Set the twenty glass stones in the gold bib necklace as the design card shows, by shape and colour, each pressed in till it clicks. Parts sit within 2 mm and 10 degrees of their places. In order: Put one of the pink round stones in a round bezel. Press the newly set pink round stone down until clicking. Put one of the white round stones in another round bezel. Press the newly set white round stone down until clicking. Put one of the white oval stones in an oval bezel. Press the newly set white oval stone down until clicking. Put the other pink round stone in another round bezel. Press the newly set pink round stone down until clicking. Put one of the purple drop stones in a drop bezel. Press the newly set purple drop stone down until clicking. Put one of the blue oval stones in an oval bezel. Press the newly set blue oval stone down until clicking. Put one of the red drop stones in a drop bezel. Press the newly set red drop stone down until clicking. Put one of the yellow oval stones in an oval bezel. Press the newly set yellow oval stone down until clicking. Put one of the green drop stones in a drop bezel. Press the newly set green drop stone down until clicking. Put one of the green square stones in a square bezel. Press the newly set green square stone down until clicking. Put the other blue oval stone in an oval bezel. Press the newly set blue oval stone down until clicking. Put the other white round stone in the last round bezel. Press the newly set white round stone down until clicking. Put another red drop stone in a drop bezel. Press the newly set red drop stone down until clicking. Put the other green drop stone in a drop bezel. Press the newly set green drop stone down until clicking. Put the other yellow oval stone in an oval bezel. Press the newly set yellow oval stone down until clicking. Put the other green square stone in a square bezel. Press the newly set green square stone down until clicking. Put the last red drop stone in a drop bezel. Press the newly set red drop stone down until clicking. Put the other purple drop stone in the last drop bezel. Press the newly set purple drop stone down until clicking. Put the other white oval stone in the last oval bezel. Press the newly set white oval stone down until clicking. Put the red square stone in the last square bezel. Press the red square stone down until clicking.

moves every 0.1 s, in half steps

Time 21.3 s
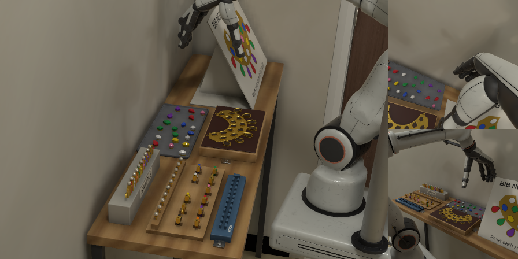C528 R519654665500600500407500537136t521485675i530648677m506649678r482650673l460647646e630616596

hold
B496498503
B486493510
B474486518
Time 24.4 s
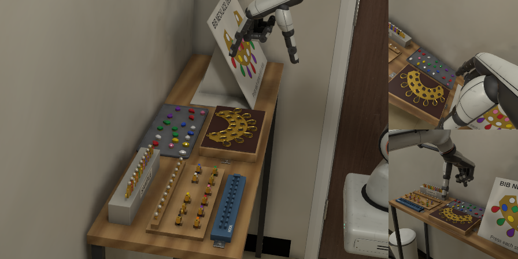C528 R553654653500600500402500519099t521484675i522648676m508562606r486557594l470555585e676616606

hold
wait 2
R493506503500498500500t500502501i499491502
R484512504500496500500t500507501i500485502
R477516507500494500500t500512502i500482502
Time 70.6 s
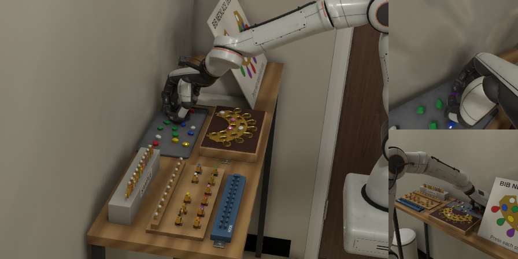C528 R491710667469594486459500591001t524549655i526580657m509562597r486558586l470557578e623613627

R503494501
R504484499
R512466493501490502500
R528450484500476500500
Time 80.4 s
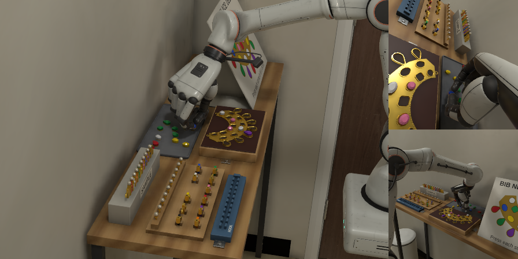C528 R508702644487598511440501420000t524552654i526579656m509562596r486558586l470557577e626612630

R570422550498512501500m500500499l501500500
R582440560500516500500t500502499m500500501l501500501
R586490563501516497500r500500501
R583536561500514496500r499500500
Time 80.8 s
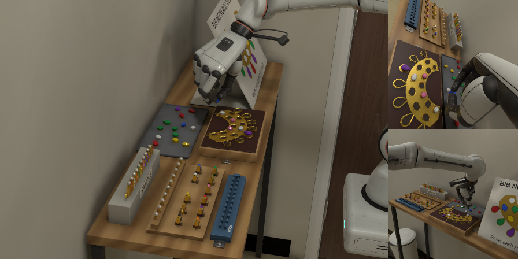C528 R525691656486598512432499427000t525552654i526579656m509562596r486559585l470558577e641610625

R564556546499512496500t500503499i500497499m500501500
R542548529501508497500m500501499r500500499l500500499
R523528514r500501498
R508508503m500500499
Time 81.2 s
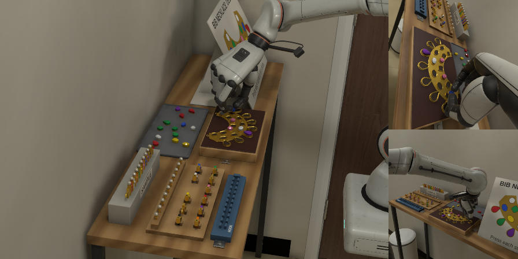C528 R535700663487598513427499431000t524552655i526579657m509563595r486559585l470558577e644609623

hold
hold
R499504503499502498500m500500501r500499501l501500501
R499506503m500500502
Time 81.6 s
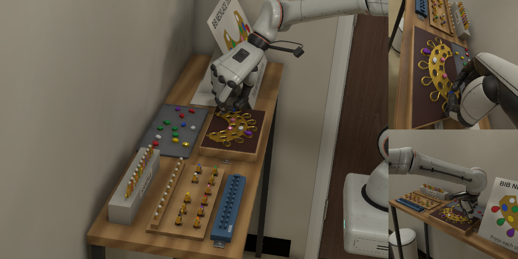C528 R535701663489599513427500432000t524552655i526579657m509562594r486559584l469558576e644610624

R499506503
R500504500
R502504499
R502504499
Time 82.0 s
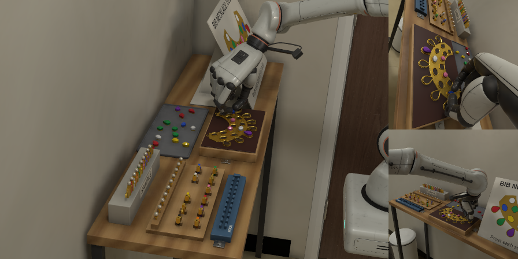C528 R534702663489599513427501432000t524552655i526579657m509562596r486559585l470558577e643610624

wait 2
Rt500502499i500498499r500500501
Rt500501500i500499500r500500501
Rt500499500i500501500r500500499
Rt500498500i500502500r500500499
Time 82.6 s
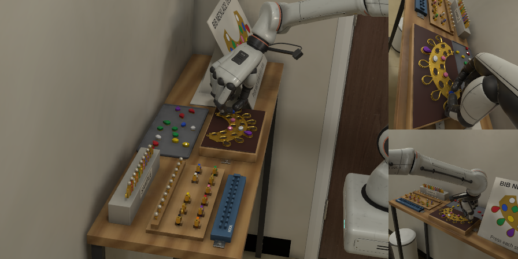C528 R534702663489599513427501432000t524552655i526579657m509562596r486559586l470558577e643610624

Rt500497500i500503500
Rt500497500
Rt500496500i499505500m500500501r500500501l500500501
Rm500499504r500498504l500499502
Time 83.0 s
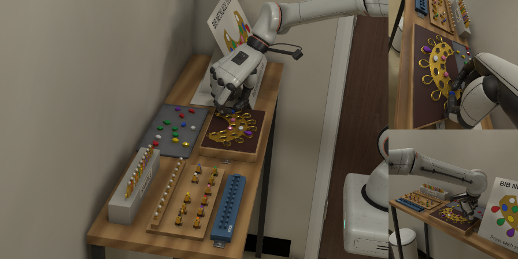C528 R535703663489599513427501432004t524548655i526584657m509562597r486558586l470557578e643610624

Ri499504500m500498505r500498505
Rm500498505r500498504l500499502
R500496500m500500503r500500503l500500502
R500490500m500501503r500500503l500500502
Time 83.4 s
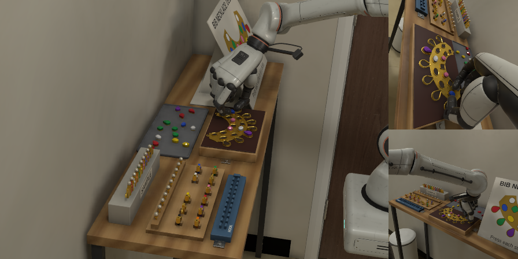C528 R535702663489599513427501432006t524546655i525586656m509561602r486556591l469556580e643610624

R498484501498500501500l500500502
R495484498488500498500m499501503r500501502l500500502
R491488493478500498500l501500502
R488498492473500496500l501500502
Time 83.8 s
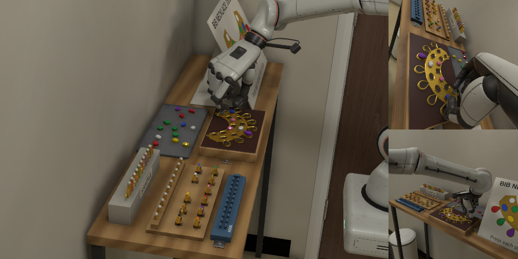C528 R533699661489599502427493432007t524546655i525587657m509561605r486557593l469556583e641610626

R488502492474498495500
R491510495484500498500i500499500l500499501
R499514498
R502516499
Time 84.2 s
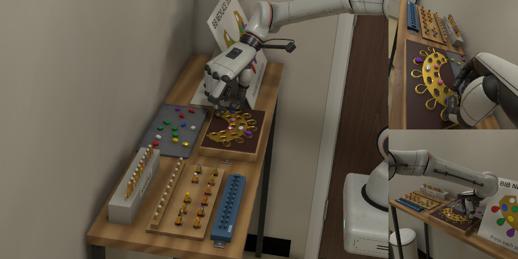C528 R532701660491599492427488433006t524547653i525587657m508561605r486557593l469556584e635611631

R502520499
R501522497t501499502
R501522497t501499503
R500522496t501498504
hold
Rt501497506
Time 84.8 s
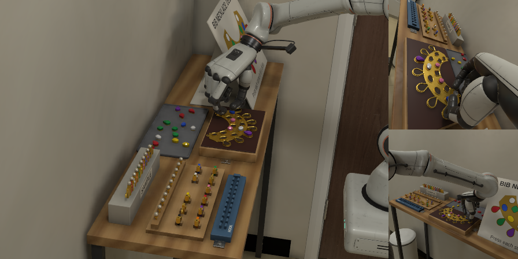C528 R532702661491599493427488433004t524549651i525587657m508561605r486557593l469555584e635611631

hold
R500518496t501496507
R500508496
R497494497499500498500t501495507
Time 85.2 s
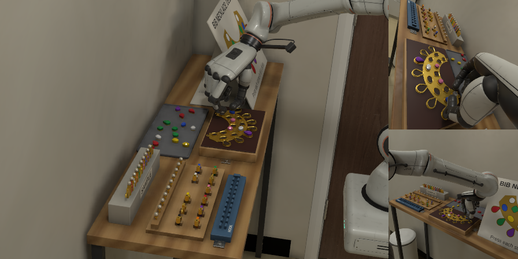C528 R532701660492599492427489433005t524548655i525587657m508561605r486557593l469555584e635611631

R480482499510508492500t501495505
R459474506521520487500
R432480514519536494500t500500499
R410496523517548506500t499502496
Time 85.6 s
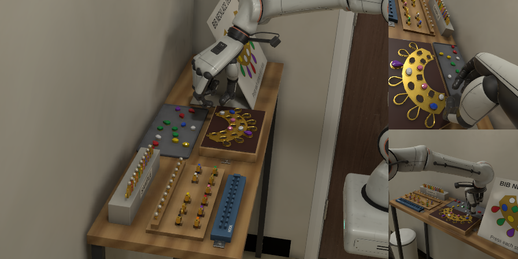C528 R521697663499600505414502448009t525544658i525587657m508561605r486557593l469555584e634611630

R402526524517552510500t499503496
R404548524517550510500
R426550519515540509500
R449536512511528511500
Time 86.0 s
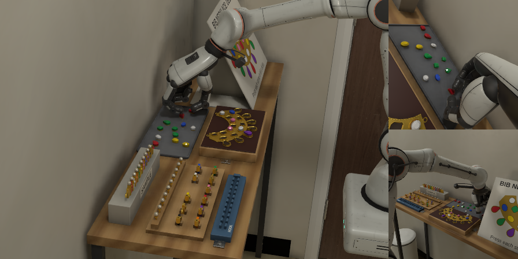C528 R502707669500599514402503480006t524547655i525587657m508561605r486557593l469555584e625613631

R472518505508514510500
hold
hold
hold
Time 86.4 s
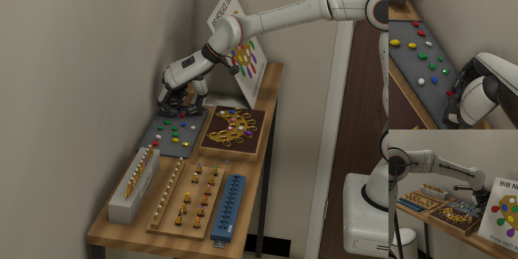C528 R500708670498599517401500484006t524547655i525587657m508561605r486557593l469555584e624613631

hold
hold
R501506502500502500500t500504500i501495500
R501510504
R501508504500500500500i501494500
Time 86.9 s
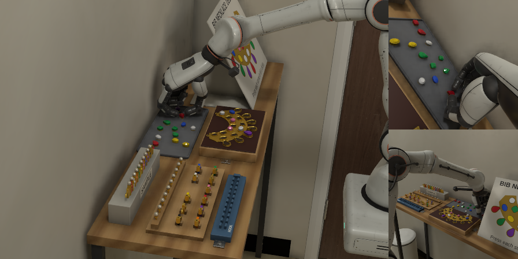C528 R500710670498598517401500484002t524549655i526584657m508562605r486557593l469555584e624613631

Rt500503500i501494500
Rt500499499i499499499
Rt501501498i500498498m500500498r499500499l501500499
Rm501500495r499500496l501501496
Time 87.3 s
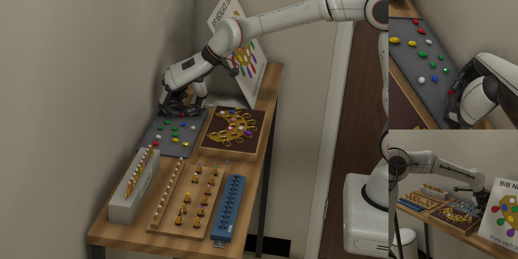C528 R500710670497598517401500484001t524550654i526582657m508562605r486557593l470555584e624613631

Rt500503499i500497499
Rm500500495r500500496l501501496
Rm500500495r500501496l500501497
R504498499500502500500r500501496l500501497
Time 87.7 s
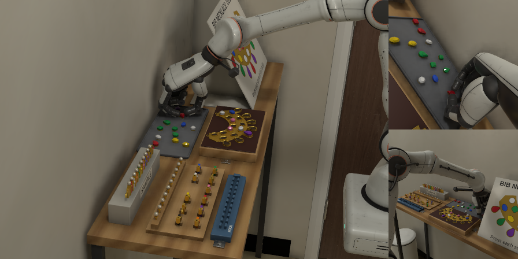C528 R500710670497598517401500484000t524550654i526581657m509562598r486557588l470557579e624613631

R513488495500510500500m500500496r500501496l500501497
R528474489500518500500m500501497r500501497
R543462483501528502500
R553454481500536500500
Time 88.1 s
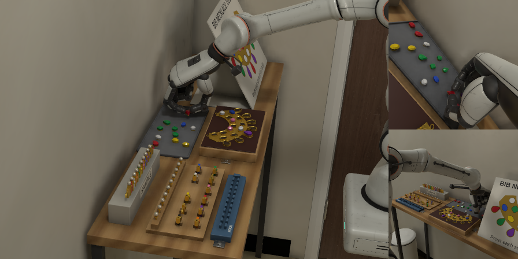C528 R505706668499599517400500498000t524550654i526581657m509563594r486559584l469558576e631611628

R555452482502540499500
R561450486502544499500
R567446490501548497500
R573448499501554497500
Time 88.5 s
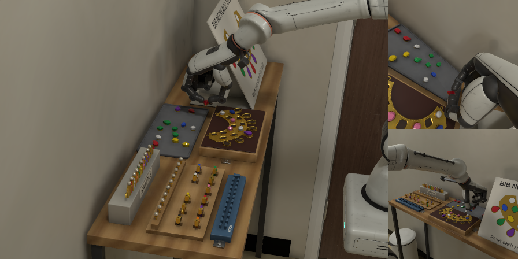C528 R519695665504599516405499531000t524550654i526581656m509563594r486559584l469558576e647609622

R582466510501560497500
R586490521501564497500
R577524525502556495500
R558548522502542495500
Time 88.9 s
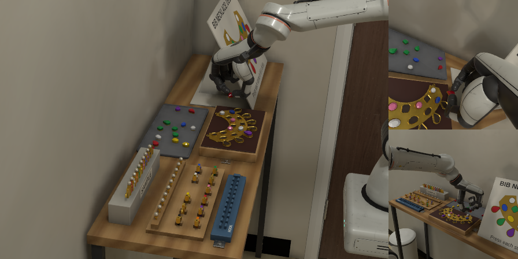C528 R537693668510599512428499570000t524550654i526581656m509563594r486559584l469558576e657610619

R531550513500524496500
R513538506
R505520502
R503506501501500497500
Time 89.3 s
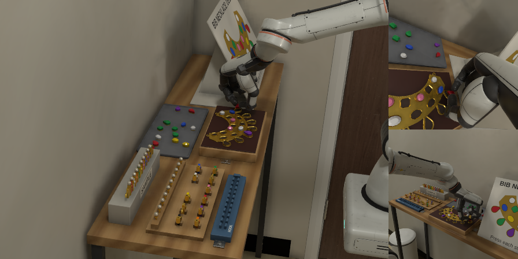C528 R542701670513599511436500577000t524550654i526581656m509563594r486559584l469558576e656610620

hold
hold
R500502500502508499500
R498504501502514499500
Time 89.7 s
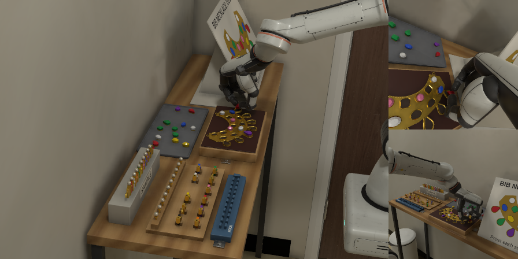C528 R542701670514598511438500579000t524550654i526581656m509563594r486559584l469558576e655610620

R500506500
R500504500
R502504499
hold
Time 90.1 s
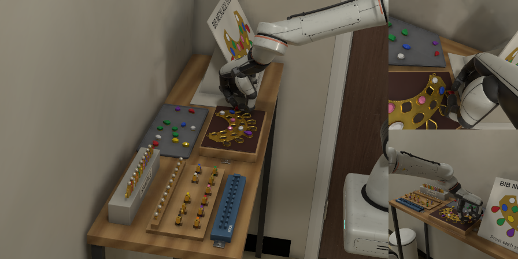C528 R541703670515598511441500581000t524550654i526581656m509563594r486559584l469558576e653610620

hold
Rm500500501
Rm500500502r500500501l501499501
Rt500501500i500499500m500500501
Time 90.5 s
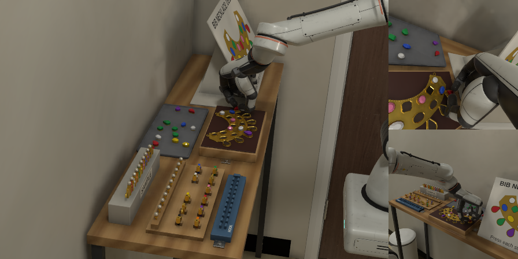C528 R541703670514598511441500581000t524550654i526581656m509563595r486559584l469558576e653610620

Rt500499500i500499500m500500499r500500499l500501500
Ri500501500r500500499l500501499
Rt500498500i500502500
Rt500497500i500503500
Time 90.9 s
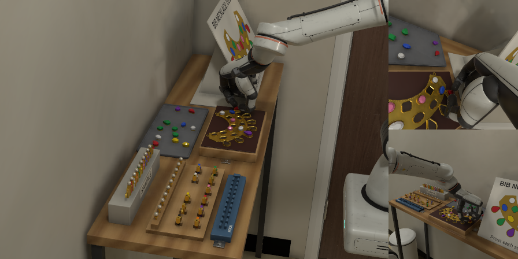C528 R541703670515598511441500581001t524549654i526582656m509563594r486558584l469558576e653610620

R500500500t500496500i499503500
Rt500498500i499504500m500500502r500500502l500499502
Rm500499506r500499505
Rm500499507r500499506l500499502
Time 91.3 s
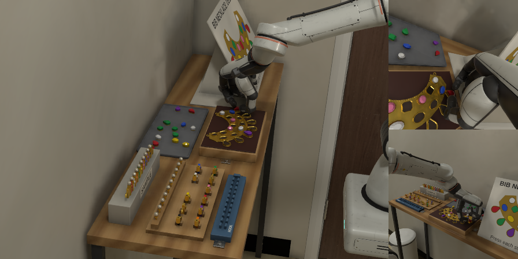C528 R541703669515598511441500581006t524546654i525586657m509562596r486558586l469557577e653610620

Rm499500507r500499506l500500502
R501496502m500499504r500500503l500500502
R501488502m500500503r500500503l501500502
R499484503504500499500m500500503r500500502l501500502
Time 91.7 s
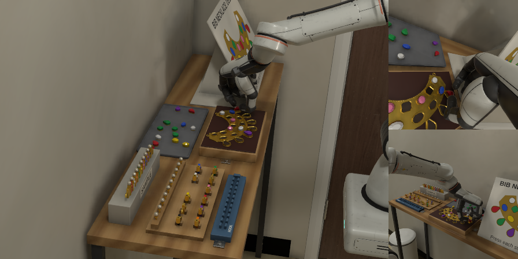C528 R541702670515598511441500581006t524546654i525587657m509561603r486557592l469557580e653610620

R491486506515498494500l501500502
R486492508525496492500r500500501l500500502
R484500509527496491500l500500502
R490506506520496492500l500499502
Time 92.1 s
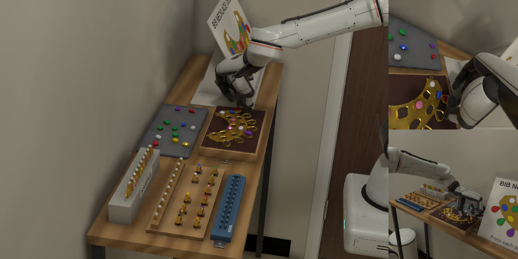C528 R539700672519595526440491579006t524546654i525587657m509561605r486557593l469557582e649609621

R494512502
R500514500
R503520501t501500501l501499501
R503522503t502499502
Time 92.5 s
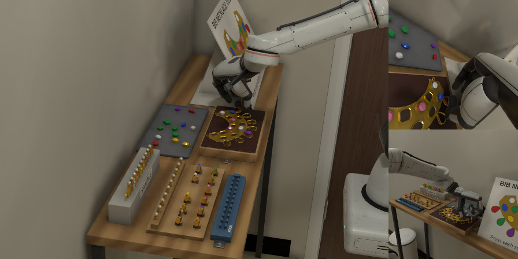C528 R538701672520593530438489578004t522548652i525587657m509561605r486557594l469556584e647609621

R503524503t503498504
R501524504
Rt505497505
Rt506496506
Rt507495507
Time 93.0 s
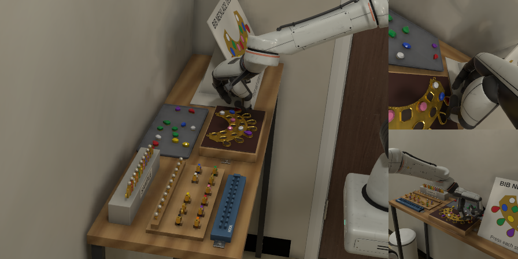C528 R538702672520594529438489578003t521549651i525587657m509561605r486557594l470555584e646609621

hold
R503516503t508494508
R503504503t508494508
R497494499497506497500t508493507
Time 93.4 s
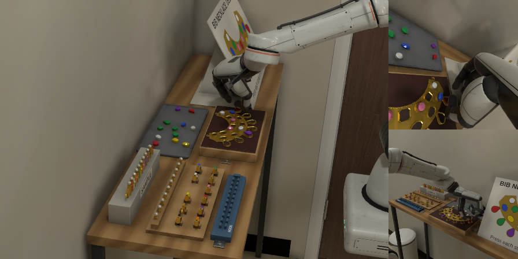C528 R538700672520594529438489578004t524549655i525587657m509561605r486557594l470555584e647609621

R489488489485516491500t507493505
R475482471482522492500t503495502
R459470447486528503500t498501498
R449470428492534512500t495504496
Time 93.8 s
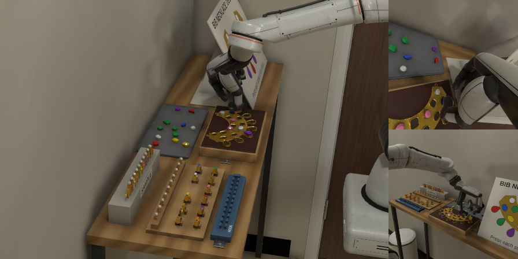C528 R533696665525596514451500587010t530543659i525587657m509561605r486557594l470555584e638610622

R442478414492538518500t495504496
R439496408492540518500
R437514409492542518500
R437530409495542519500t499500499
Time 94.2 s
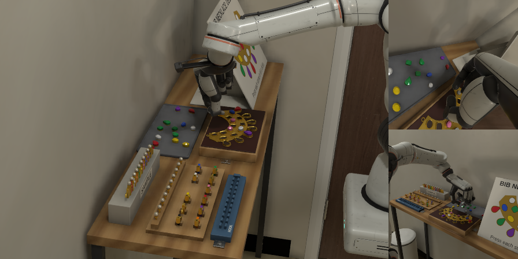C528 R519695645514599504480499598006t525547655i525587657m509561605r486557594l470555584e623613619

R440542410497540519500
R449546421496534517500
R461548440497526514500
R476540462497516510500
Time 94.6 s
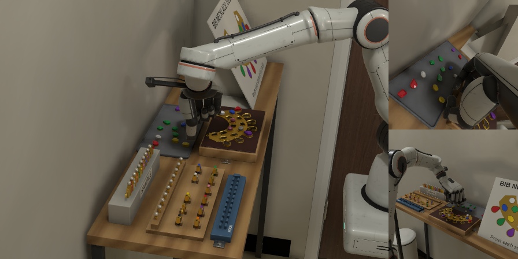C528 R507705628503600501507499600006t524547654i525587657m509561605r486557594l470555584e607619613

R491528482
R499514496497502503500
hold
hold
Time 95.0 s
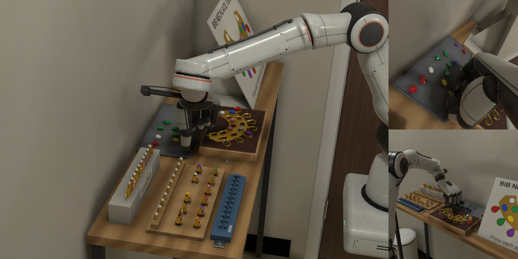C528 R505709625500600500511500599006t524546654i525587657m509561605r486557594l470555584e605621612

hold
hold
hold
R505498502
hold
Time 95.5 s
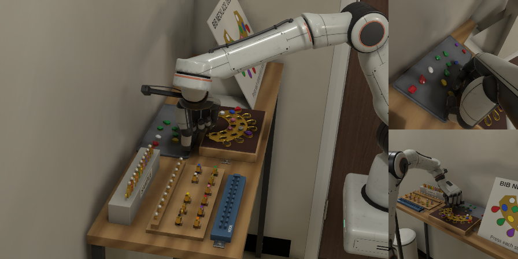C528 R505709625500600500510500599006t524546654i525587657m509561605r486557594l470555584e605620613

hold
hold
R498504501500498500500t500505500i501495500
R498508501
Ri501495500
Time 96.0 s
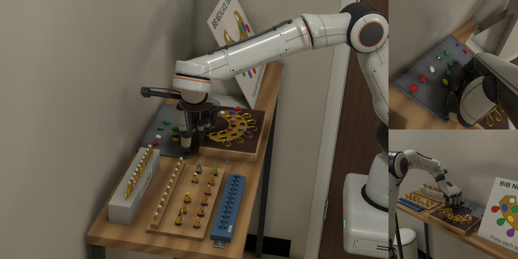C528 R505710625500600500510500600000t525551654i526583657m509561605r486557594l470555584e605621613

R501500502t500503500i500495500
Ri500495500
Rt500503500i500495500
Rt500500499i500498498
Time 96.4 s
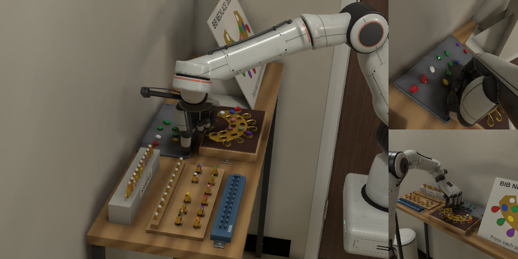C528 R504710625500600500509500600000t524552655i526580658m509561605r486557594l470555584e604621613

Rt501501498i501497497m500501497r500501496l500501497
Rm500500495r500500496l501500496
Rt500503499i500497499r500500496l501501496
R503496501i500498500m500500495r499500496l501501496
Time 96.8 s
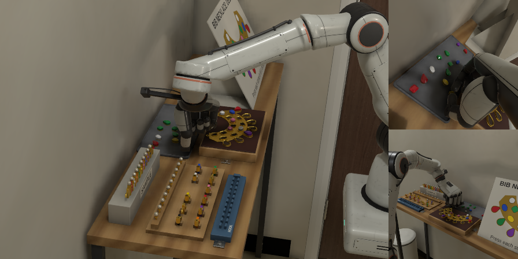C528 R504710625500600500509500600000t524551654i526579656m509561600r486557589l470556580e604621613

R503486501l500501497
R509472505500504500500m500501497r499501497
R525452518500518500500
R542436535500534500500
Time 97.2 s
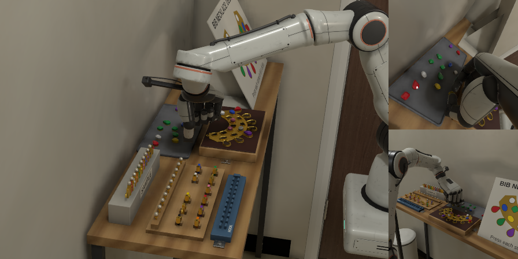C528 R508703628500600500519500598000t524552654i526579657m509563597r486558586l470557578e606620613

R565426554500552500500
R583430568502568499500
R589454572501576497500
R589484572499576496500
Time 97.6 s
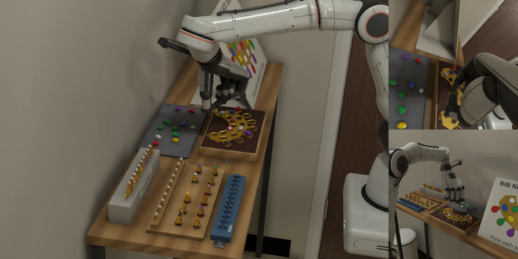C528 R525691641498600500565501576000t524552654i526579657m509563597r486558586l470557578e611617618

R590520574500576496500t501503499i501497499m500500499r500501499
R583546566500568496500r500501498l500501499
R562550548500550496500m500500498
R541538531501532497500l500501499
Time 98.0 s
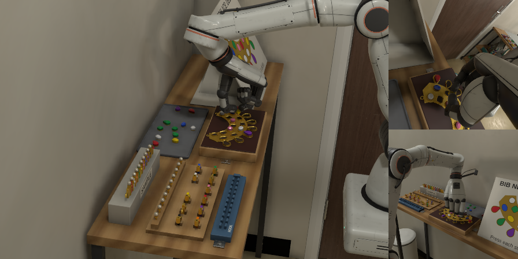C528 R540699654499600500591501541000t525552654i527579657m509563595r486559585l469558577e614616624

R521520515501516497500
hold
hold
Rm500500501l501499500
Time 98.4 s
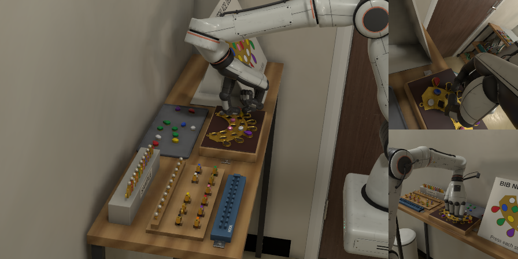C528 R542701655500600500593500537000t525552654i527579657m509563595r486559584l469558577e614616625

R501500502r500500501l501499501
R498502501m500500502
R497506499500502500500
R499506498
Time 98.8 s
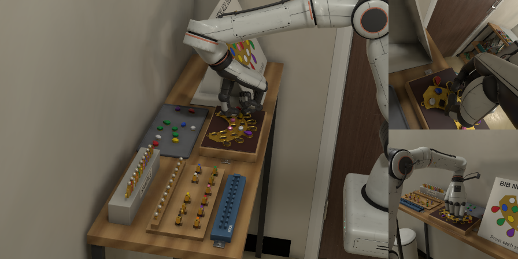C528 R541702654500600500593500537000t525552654i527579657m509562596r486559585l469557577e613616626

R500506500
R502504499
R502502499
R503500501
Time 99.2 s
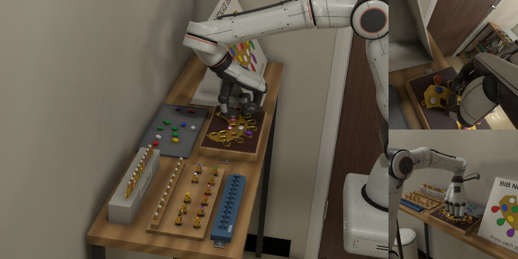C528 R541703654500600500593500537000t525552655i527579657m509563596r486559585l469557577e612617626

hold
hold
Rt501502499i500498499
Rt500501500i500499500
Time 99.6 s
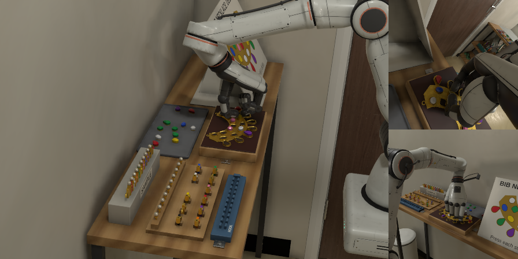C528 R541703654500600500593500537000t525551655i526579657m509563596r486559585l469557577e612617626

Rt500499500i500501500
Rt500498500i500502500
Rt500497500i500503500
Rt500497500i500504500
Rt500496500i499506500m500499504r500500503l500500502
